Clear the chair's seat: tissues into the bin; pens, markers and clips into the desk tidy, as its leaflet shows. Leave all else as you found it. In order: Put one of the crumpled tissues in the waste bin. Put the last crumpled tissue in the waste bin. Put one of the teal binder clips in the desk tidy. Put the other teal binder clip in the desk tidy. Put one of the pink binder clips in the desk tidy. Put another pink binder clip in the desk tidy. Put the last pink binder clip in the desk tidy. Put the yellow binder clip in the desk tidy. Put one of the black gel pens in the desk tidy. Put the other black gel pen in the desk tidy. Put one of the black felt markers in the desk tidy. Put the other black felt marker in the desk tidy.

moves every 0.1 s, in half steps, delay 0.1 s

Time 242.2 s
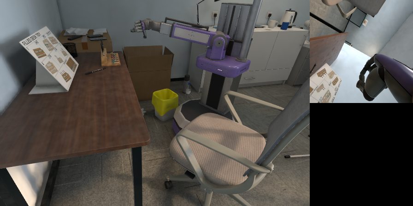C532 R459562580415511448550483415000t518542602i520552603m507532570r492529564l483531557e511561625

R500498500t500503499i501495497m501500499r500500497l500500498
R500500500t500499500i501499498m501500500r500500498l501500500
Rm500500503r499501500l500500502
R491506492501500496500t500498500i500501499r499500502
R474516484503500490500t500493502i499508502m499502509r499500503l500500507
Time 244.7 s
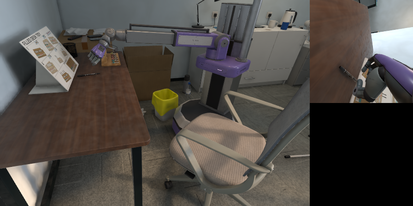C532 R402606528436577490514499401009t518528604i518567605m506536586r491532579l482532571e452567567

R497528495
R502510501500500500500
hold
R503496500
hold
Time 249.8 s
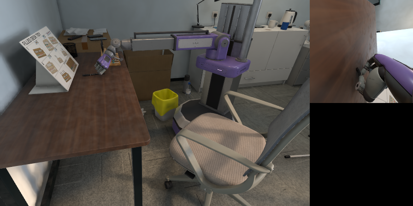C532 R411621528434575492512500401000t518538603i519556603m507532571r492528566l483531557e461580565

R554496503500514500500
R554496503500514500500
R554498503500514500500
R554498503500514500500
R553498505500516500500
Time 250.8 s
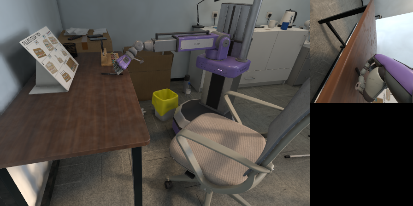C532 R439620530434574510486500401000t518538604i520555603m507533570r492529564l483531557e497580561

R533502501500508500500
R516502500
hold
hold
R500498500
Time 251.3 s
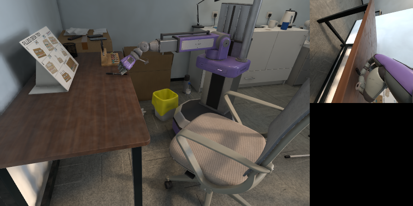C532 R446620530434574514479500402000t517538604i520555603m507533570r492529564l483531556e505580560

hold
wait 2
Rt501505497
Rt500502499i500498499r500500499
Rt500499500i500501500r500501500
Rr499500500
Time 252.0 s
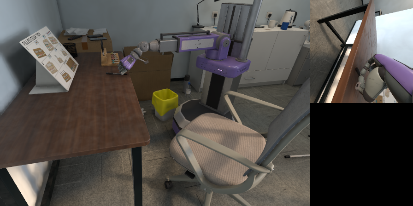C532 R446620530434574514480500402000t518538604i520555603m507533570r492529564l483531556e505580560

Rt500499500i500501500r499500500
Rt500499500i500501500r500500499
Rt500497500i500503501r500500499
Rt500493500i499508502m500500504r500500502l500500502
Rt500491501i498509502m500501510r500499505l500499505
Rt500495501m500502511r499501509l499501507
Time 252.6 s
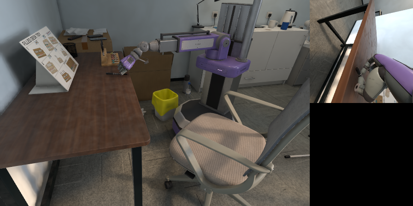C532 R446620530434574514480500402000t518533604i519560604m507533571r492529565l483531557e505580560

Rt500499500i499503500m499503510l500500507
Rm499502507r499502506l500501508
Rm500501503r500501503l500501503
Rm500501503r500501503l500501502
Rr500501502l500501502
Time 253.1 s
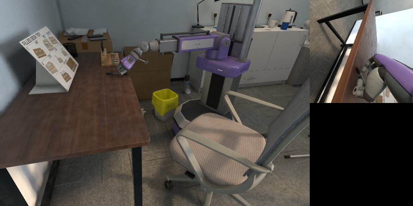C532 R446620530434574514480500402007t518529604i518567605m506536586r491531577l482532567e505580560

Rl500501504
hold
Rt500501500i500499500
R502490501t500502499i500498499
R499482502500500497500t500501500i500499500
R493484499499500489500
R488494495498498483500
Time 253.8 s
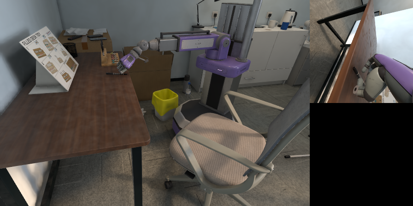C532 R445618530436575514480500402006t518530604i518566605m506536587r491532578l482532570e505578560

R484498494497496479500
R483496496496496476500
R483496496496496476500
R485494496496496476500
R487492497498494477500
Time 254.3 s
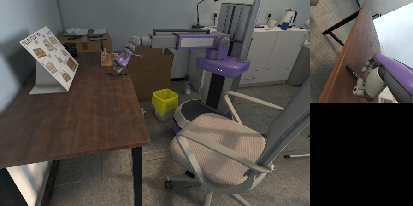C532 R441618528452587509483501401006t518530604i518566605m506536587r491532578l482532570e492573560

R487488497498494477500
R487486500496494476500
R487484500496494476500
R489482501498494477500
R490478502498494477500
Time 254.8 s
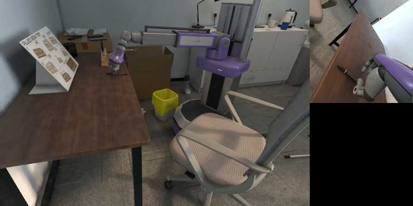C532 R439615528472596505489502401006t518530604i518566605m506536587r491532578l482532570e478568560

R489476504498492477500
R491474505498492477500
R491472505497492479500
R492472506497492479500
R494482508498494483500
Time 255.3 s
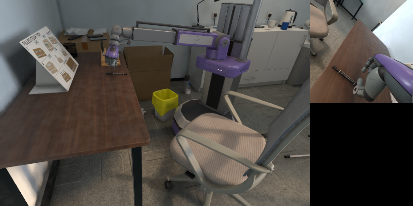C532 R437609528491600501497501400006t518530604i518566605m506536587r491532578l482532570e464561562

R495496506499494489500
R496514505499496492500
R499530504499498494500
R502524501
hold
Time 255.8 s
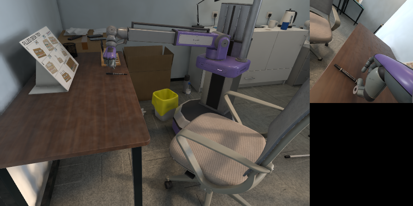C532 R436612530501600500501500400006t518530604i518566605m506536587r491532578l482532570e456563563

hold
R502498501
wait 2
R502510501499502494500
R502524501499504492500
R500530500499504492500
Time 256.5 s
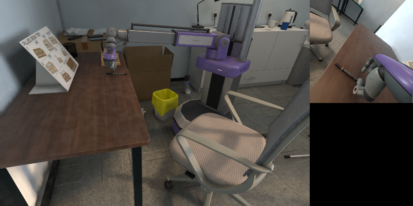C532 R436614530503600500500500400006t518530604i518566605m506536587r491532578l482532570e455565563

R500530500499504492500
R500528503
R500522503
R502512501
hold
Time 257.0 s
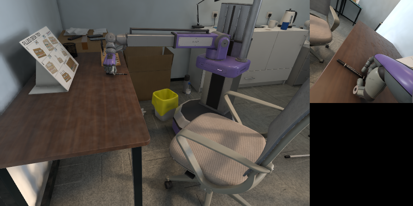C532 R436622530508600500498500400006t518530604i518566605m506536587r491532578l482532570e453572564

hold
hold
Ri500499500
R502500501
R502502501
hold
R502502501
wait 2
Rt500503500i500497500
Rt500505500i501496500
Ri501496500
Ri501496500
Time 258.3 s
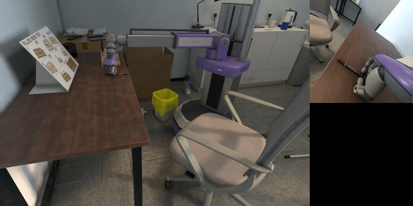C532 R436622530508600500498500400001t518533604i519562604m506536587r491532578l482532570e453573564

Rt500502500i500495499
Ri500495499
Rt500502500i500495499
Rt500499500i500499500
R500502500t500502498i500498498m500499498r500499497l501500499
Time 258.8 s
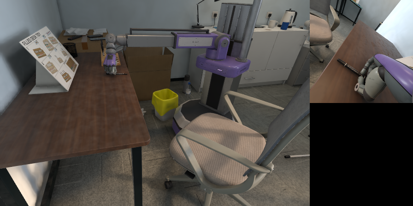C532 R436622530508600500498500400000t518536604i519557604m506536587r491532578l482532570e453573564

Rt501504498i501497497m500498496r500499496l501499496
Rm500498496r500499496l502499496
Rt500504499i501495498m500498496r500499496l502499496
R503500500m500498496r500499496l501499496
Rm500499496r500499496l501499496
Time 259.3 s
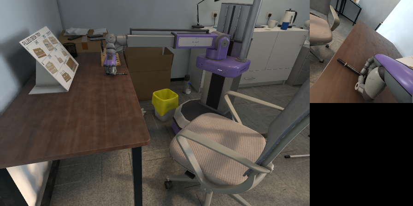C532 R436623530508600500498500400000t518537603i519557603m506533582r492530574l484531565e453573564

R502502501m500499496r500499496l501499496
Rm501499496r500499496l501500497
Rm501499496r500499496l500500498
Rm500499496r500499496l500501498
hold
